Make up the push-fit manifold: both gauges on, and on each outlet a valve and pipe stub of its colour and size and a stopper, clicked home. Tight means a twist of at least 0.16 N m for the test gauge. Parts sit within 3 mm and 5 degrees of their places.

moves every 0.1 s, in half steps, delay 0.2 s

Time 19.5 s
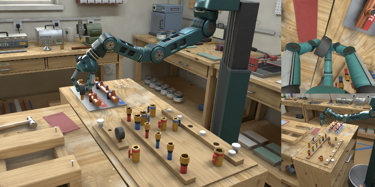C522 R441614543485599497596515524011t500470652i505503651m495503651e520579582

R456476603502516498500
R458476605502516498500
R463476606502516498500
R467478608500516498500
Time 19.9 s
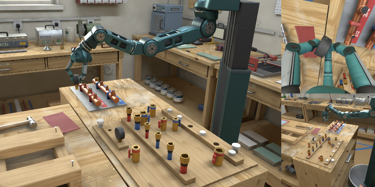C522 R430609563487599499598513512011t500470652i505503651m495503651e513574591

R473480609500516498500
R477480610499516496500
R480480614501516496500
R484480613500516498500
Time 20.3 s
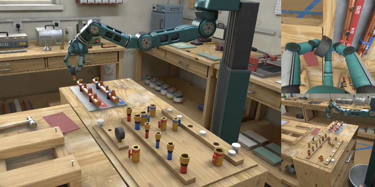C522 R423605585489599500599511500011t500470652i505503651m495503651e508568602

R490484613500516498500
R494486612500514498500
R496492600499514496500
R499498581500512498500
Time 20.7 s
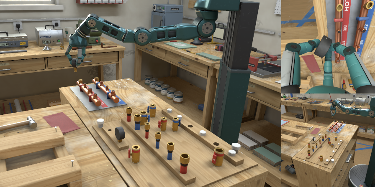C522 R419602609492600501599508489011t500470652i505503651m495503651e505564614

R502504556500508498500
R503512536
R500508516502502500500
hold
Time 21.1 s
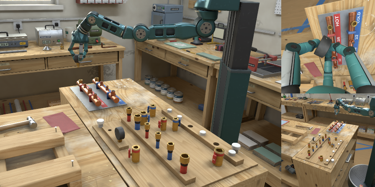C522 R419601626494600501598506481011t500470652i505503651m495503651e504561623

hold
hold
hold
R500500500498500500500
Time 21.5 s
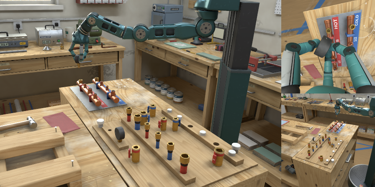C522 R419602628494600502598506480011t500470652i505503651m495503651e504562624

R500504500e500506502
R500516500e500518500
R502530500e500532498
R500534500e500534500
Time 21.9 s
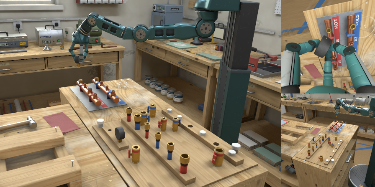C522 R419603628494600501598506480011t500470652i505503651m495503651e504562624

R500526500e500526498
hold
hold
hold
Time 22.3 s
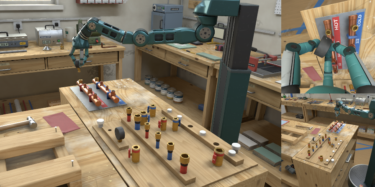C522 R419609628494600501598506480011t500470652i505503651m495503651e504568624

hold
hold
R505514503500500502500
R509528505503500506500
R509540507
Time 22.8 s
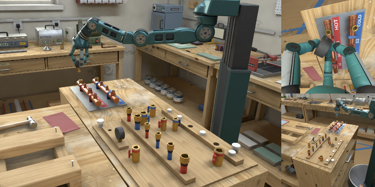C522 R419609628494600501598506480011t500470652i505503651m495503651e504568624

R505540503
R502536502500500502500
R502530500
R502522500
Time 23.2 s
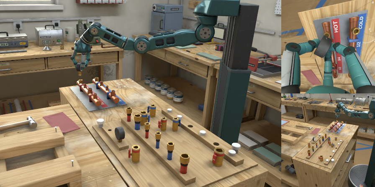C522 R420616629491600502598509480011t500470652i505503651m495503651e506579624

R500516500
R500512500
R500510500
R498506500i464479461m536479461
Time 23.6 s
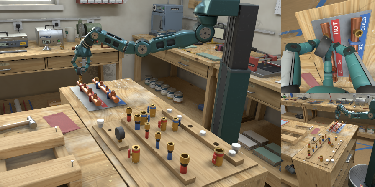C522 R420621629490600502598510480011t500470652i505503651m495503651e507583624

R498508500500502500500
R498508498500514500500
R495508497500528500500
R495508497500536498500
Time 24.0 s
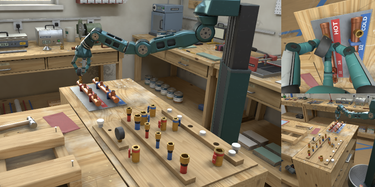C522 R421622629490599502597510480011t500470652i505503651m495503651e507583624

R495506497500536498500
R496500499500524500500
R498496498
R498496500
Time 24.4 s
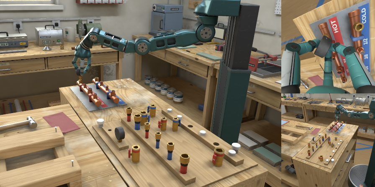C522 R420622628491600504591510459011t500470652i505503651m495503651e506579621

hold
hold
R498500500t500520492i479488483m521488483
R498502500t500501500i499500500m501500500
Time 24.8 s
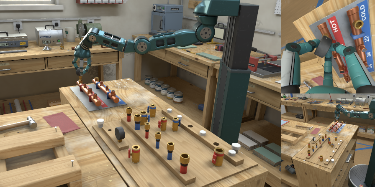C522 R420622628492600504589510456011t500470652i505503651m495503651e506578621

Rt500499500i501500500m499500500
Rt500499500i501501500m499501500
Rt500498499i501501499m499501499
Ri502501499m498501499
Rt500491500i513507500m487507500
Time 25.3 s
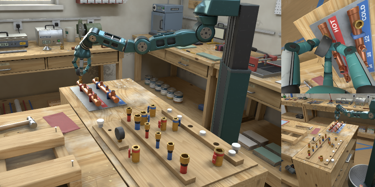C522 R420622628491599504589510456016t500468652i507504652m493504652e506578621

Rt500487500i526515500m474515500
R502500502t500483501i532518500m467519500
R506500501i521512501m479512501
R511500505t500494500i509505501m491505501
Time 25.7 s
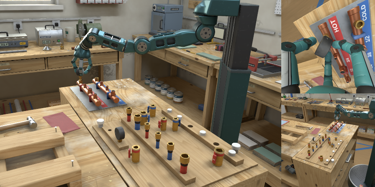C522 R420622628491600504589510456046t500458652i522513651m478513651e506578621

R513498508t500500499
R516498512t500503500
R518498510t500504500
R520500509t500504500
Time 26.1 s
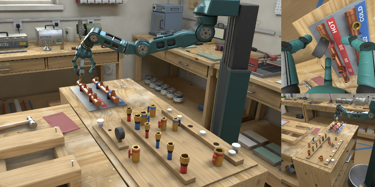C522 R422622629491599504589510456074t500450652i537521652m463522652e507582621

R519500507t500504500
R521500503t500505500
R524500499
R527502492t500505500
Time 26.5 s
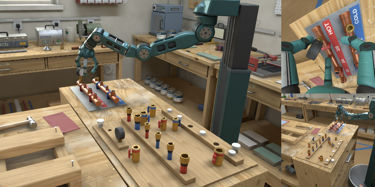C522 R426622631491599504589510456071t500454652i537521652m463521652e509588622

R526500486
R523500477500498498500t500504500
R516500467t500504500
R504500459500496500500t500504500
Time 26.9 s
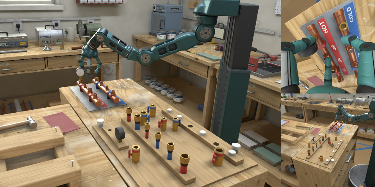C522 R431622630491599504589510456069t500456653i537521652m463521652e511594622

R490500455
R474500457498496502500
R459502469t500499500
R452504493498496500500t500497500
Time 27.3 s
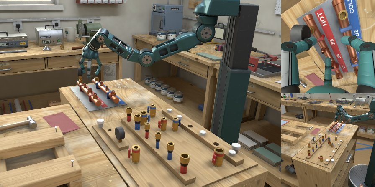C522 R432622622491599504590510457066t500462652i537521652m463521652e512595618

R455502512500496500500t500496500
R466500533t500495500
R480500543498498502500t500495500
R497500549498498502500
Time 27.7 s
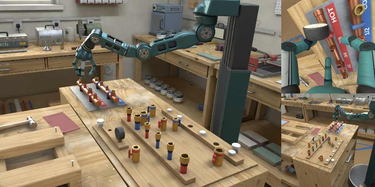C522 R423622620491599504591510460066t500461652i537521652m463521652e508586617

R513500549t500496500
R528500540500498500500
R540502527500496500500
R545502506t500502500
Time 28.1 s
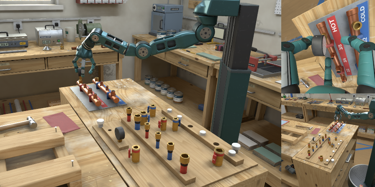C522 R423622629490599503591511461070t500455652i537521652m463521652e508585622

R545500488498498500500t500504500
R532500467498498500500
R516500457500498500500t500505500
R498500454500496500500t500505500
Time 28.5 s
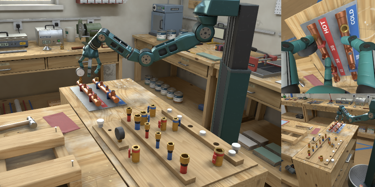C522 R431622630489599502592511463071t500454653i537521652m463521652e512596623

R481500452t500504500
R466502460500496500500
R454504476500496500500t500497500
R452504503500496500500t500496500
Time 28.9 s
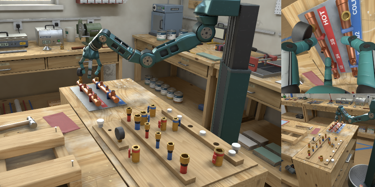C522 R431622622488599501592511464065t500462652i537521652m463521652e513597619

R459502522498496500500t500495501
R473500540t500495501
R489500548498498502500
R505500550500498502500t500497500
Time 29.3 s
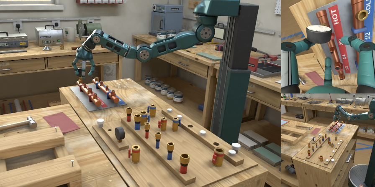C522 R423623622489599501594511466067t500460652i537521652m463521652e509588619

R521500546500498502500t500498500
R535500533
R545502516498498500500t500501500
R544500496500496500500t500503500
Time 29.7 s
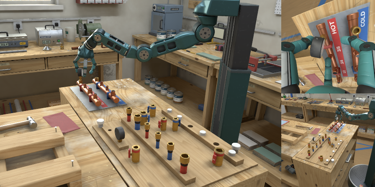C522 R424623631487599500594512468070t500455653i537521652m463521652e509590624

R537500479500496500500t500504499
R523500460t500505499
R508502454498498500500t500505499
R489500453
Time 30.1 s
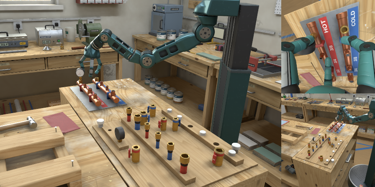C522 R432623630486599500594513470070t500455653i537521652m463521652e514599625

R474502457500496500500t500501500
R459502469500494500500
R450504491t500496501
R453504513500496500500t500495501
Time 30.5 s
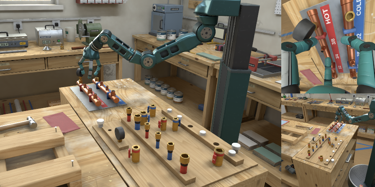C522 R431623622486599499595513471065t500462652i537521652m463521652e514599621

R464502531t500495501
R482500545498498502500t500495501
R497498551498498502500
R515500548
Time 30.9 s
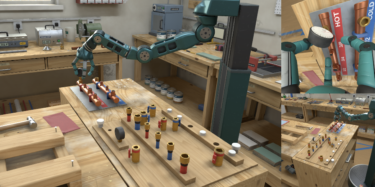C522 R422623624486599499596513473068t500459652i537521652m463521652e510591621

R528500540500498500500
R540502523500498500500t500501499
R545500506500496500500t500503499
R540500484t500504499
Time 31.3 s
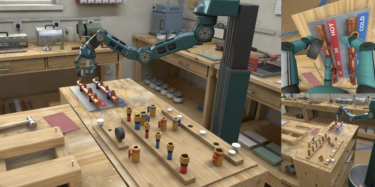C522 R425623633485599498596514475071t500454653i537521652m463521652e511594627

R530500469500498500500t500505499
R514500456498498500500t500505499
R499500452498496500500t500505499
R481500454t500503500
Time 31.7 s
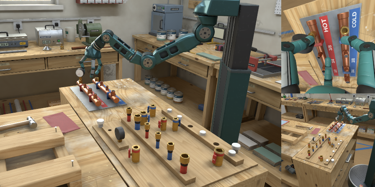C522 R433623630485599498596514476070t500456652i537521652m463521652e515602626

R466502460500496500500
R453504480500496500500t500496501
R452504501500496500500t500495501
R459502526500496502500t500494501
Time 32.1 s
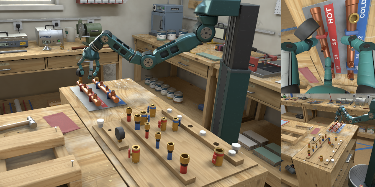C522 R430623622484599497596515478065t500463651i537521652m463521652e514600622

R471500538t500495501
R488498542498498502500t500496501
R497500537498498500500
R504500528498498500500
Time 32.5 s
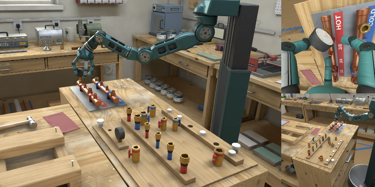C522 R422624626484599496597515481068t500457653i537521652m463521652e511593624

R505500520500498500500
R506500511
Rt500501499
Rt500502499
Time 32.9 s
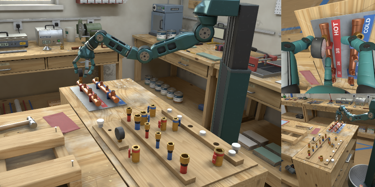C522 R422624631484599495597515482070t500455653i537521652m463521652e511593628

hold
R500500500t500501500i498499500m502499500
R495498495i496498500m504498500
R490498489i496498500m504497500
R488498488i496498500m504497500
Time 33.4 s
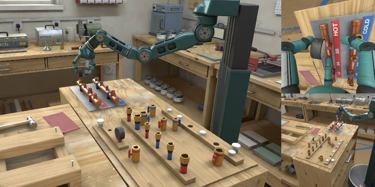C522 R422624631484599495597515482069t500455653i536521652m464521652e511593628

R491500491i496498500m504497500
Ri496498500m504497500
Ri496498500m504497500
Ri496498500m504497500
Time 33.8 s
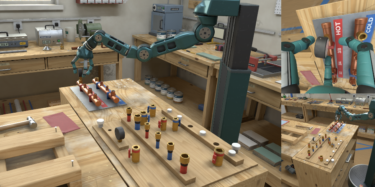C522 R421624630484599496597515482061t500456653i531518652m469518652e510590627

Ri496498500m504498500
Ri496498500m504498500
Ri496498500m504498500
Ri496498500m504498500
